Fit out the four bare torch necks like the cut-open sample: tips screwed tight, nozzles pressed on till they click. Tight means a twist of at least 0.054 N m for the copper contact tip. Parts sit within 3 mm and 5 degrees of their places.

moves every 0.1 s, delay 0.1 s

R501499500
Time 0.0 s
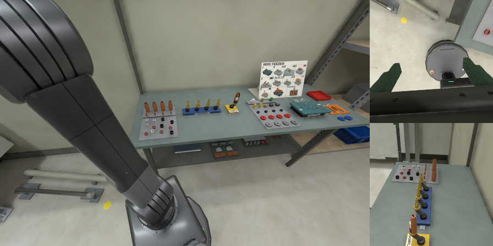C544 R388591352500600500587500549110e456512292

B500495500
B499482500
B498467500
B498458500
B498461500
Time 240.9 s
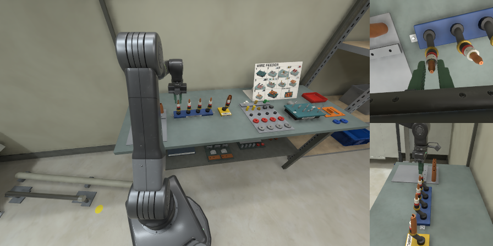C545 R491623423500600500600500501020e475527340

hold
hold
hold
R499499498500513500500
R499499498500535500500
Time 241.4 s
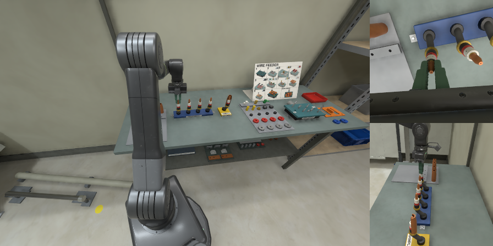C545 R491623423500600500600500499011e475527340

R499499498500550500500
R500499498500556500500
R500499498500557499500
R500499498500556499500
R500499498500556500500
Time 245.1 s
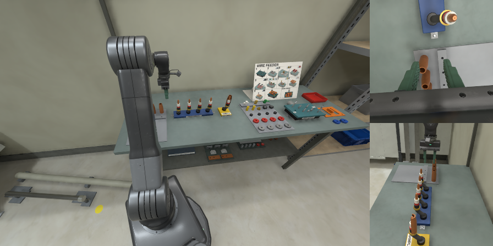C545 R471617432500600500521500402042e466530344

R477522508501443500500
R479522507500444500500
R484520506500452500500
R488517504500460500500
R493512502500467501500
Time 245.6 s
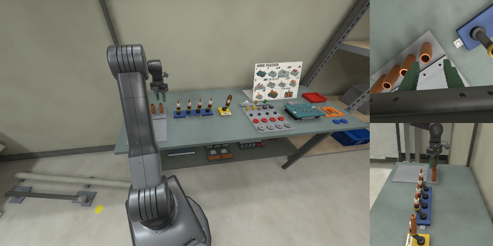C545 R459630436500600500594499465042e460536350

R497508500500472501500
R499504499501483500500
hold
hold
hold
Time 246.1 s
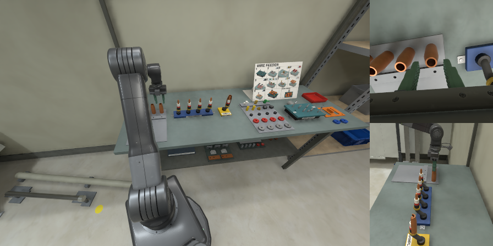C545 R457634437500600500600500505042e459538352

R500508499
R499518499
R499525499
R500525499
R500521499
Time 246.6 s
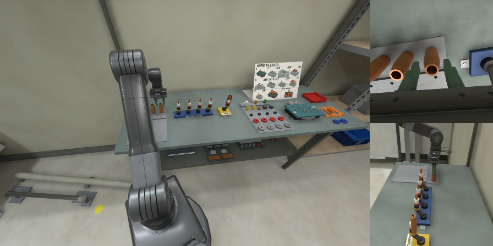C545 R457642437500600500600500505042e458540354

R500515499
R500507499
R500502499
hold
hold
R500499498500500500460
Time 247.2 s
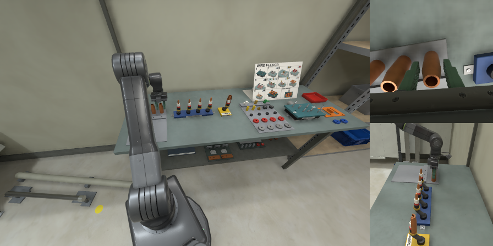C545 R457648437500600500600500505042e458543357

R500499498500500500460
R500499499500500500460
R500499499500500500461
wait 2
R500497499
R500486499
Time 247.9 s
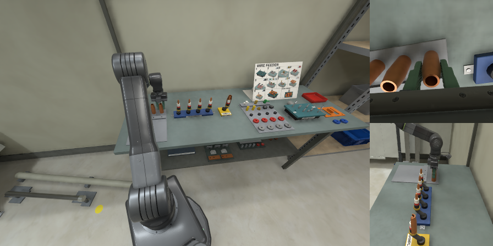C545 R457648437500600500600500505031e458543357

R500473499
R505459498500502500500
R511450498500503500500
R521449497500504500500
R529454497500504500500
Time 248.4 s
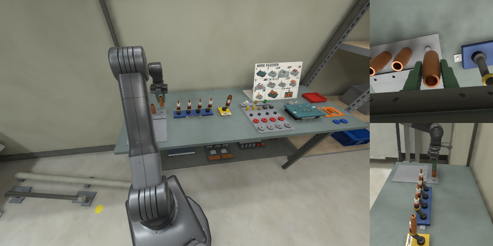C545 R461630437500600500600500502031e460537351

R537461496500505500500
R543466495500507500500
R547472495500508500500
R549476495500507500500
R551481494500507499500
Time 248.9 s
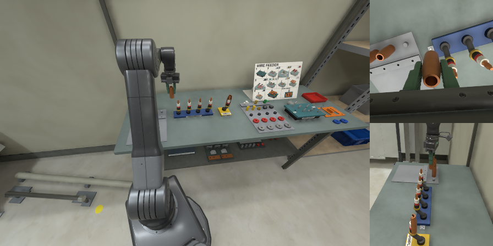C545 R482611435499600500600501490031e470531346

R553484494500508499500
R553486494500508500500
R553489494500507500500
R554492494500507499500
R554494494500507499500
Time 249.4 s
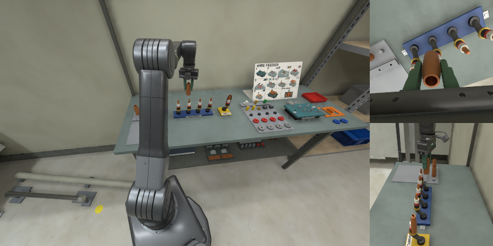C545 R511604433500600500597500477031e482531345

R554497494500508500500
R553499494500508500500
R551502494500506500500
R545504495500504499500
R533505496501503499500
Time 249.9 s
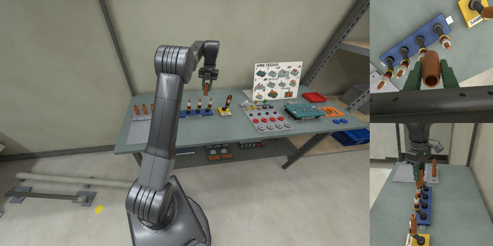C545 R539605430499600500594500465031e495536348

R520506497501503499500
R508504498500502500500
R502501498
hold
hold
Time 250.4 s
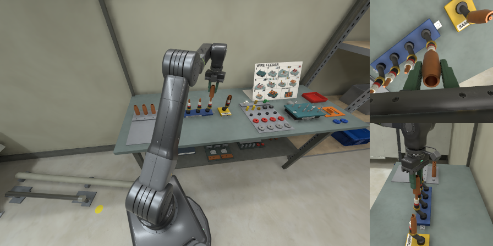C545 R547607430500600500592500461031e500539350

R499506498
R499514498
R499520498
R500521499
R500522499
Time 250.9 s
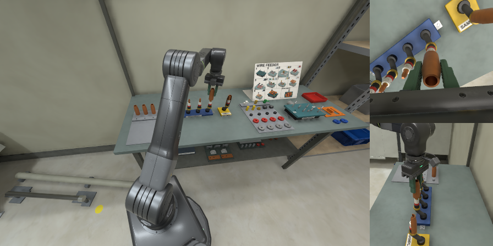C545 R547614430500600500592500461031e500539351

R499521498
R499518498
R499515498
R500513499
R500512499
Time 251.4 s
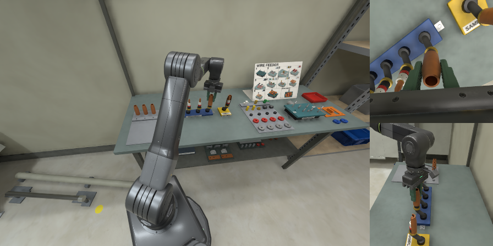C545 R547625430500600500592500462031e501541352

R500511499
R499511499
R499511499
R499511499
R499506498
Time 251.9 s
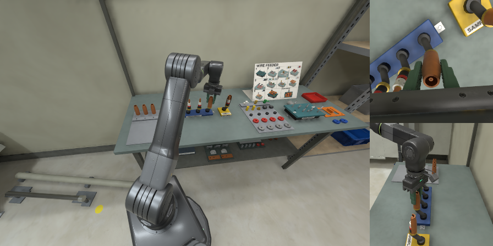C544 R547628430500600500592500461031e501542354

R499503498
R499500498
R499499498
hold
R499498498
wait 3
R499497498
hold
R500496498
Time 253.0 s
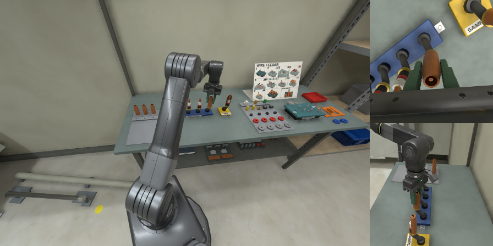C545 R547628429500600500592500461031e501542353

hold
hold
R499497498500500500515
R499497498500500500510
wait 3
R500499499
hold
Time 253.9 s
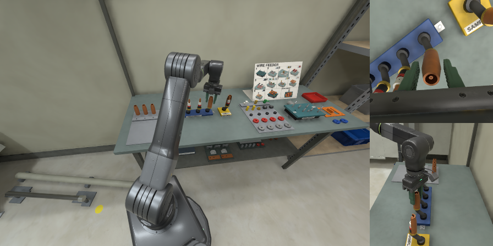C545 R547627429500600500592500461041e501542353

hold
R499492499
R499479499
R498464499
R496453498500499500500
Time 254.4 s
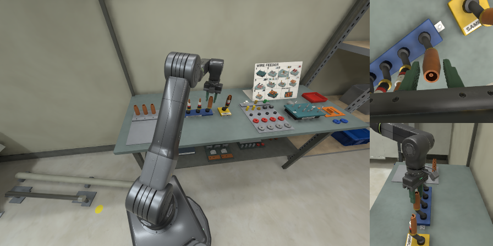C545 R547624430500600500592500461041e501541352

R485453499500497500500
R468461501500496500500
R453475502500496500500
R446488502500495500500
R444499502500493500500
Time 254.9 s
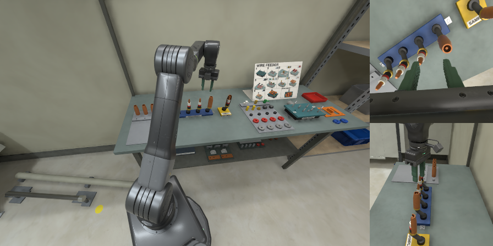C545 R534603430500600500594500466041e493535347

R444505502500492500500
R444508502500492500500
R444511501500491500500
R445513501500491501500
R446514502500491501500
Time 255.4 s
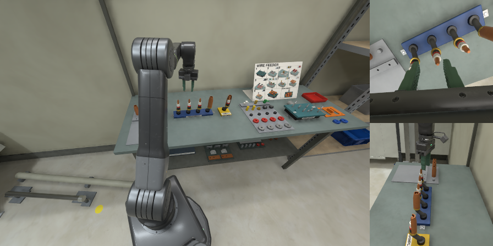C545 R505607432501600500598499480041e480530344

R446516502500492500500
R445518502500492500500
R446519501501491501500
R448520501501491501500
R448521502500491500500
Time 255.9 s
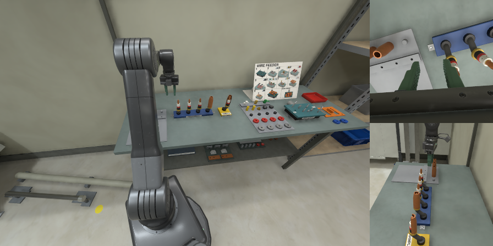C545 R476616433500600500600500496041e468531345

R448523502500492500500
R450524502500493500500
R454523501500494501500
R463521500500495501500
R475516500501495500500
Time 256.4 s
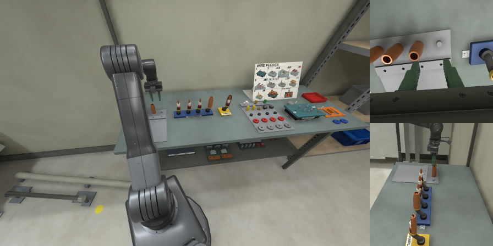C545 R449629435500600499599500510041e456536349

R487510500
R495504499
R500501499500499501500
hold
R501499499500500500500
